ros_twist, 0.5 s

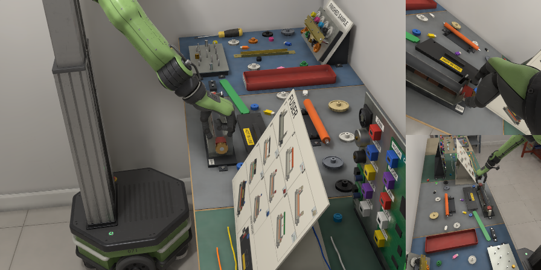R 323 -627 90, 0 0 -100, 100 -6 0, 24, tips 15 20 125, 15 73 125, 6 43 75, -10 40 67. Base. Camera 158 -1817 843, 8 84 -53, 99 -14 -6

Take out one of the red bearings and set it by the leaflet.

twist: {linear: {x: 0.000, y: 0.000, z: -0.042}, angular: {x: 0.00, y: 0.00, z: 0.00}}
gripper: {position: 0.023}
thumb: {thumb_x: 0.000, thumb_y: 0.000, thumb_z: 0.000}
index: {index_x: 0.000, index_y: 0.000, index_z: 0.000}
middle: {middle_x: 0.000, middle_y: 0.000, middle_z: 0.000}
ring: {ring_x: 0.000, ring_y: 0.000, ring_z: 0.000}
cmd_vel: {linear: {x: 0.000, y: 0.000}, angular: {z: 0.000}}
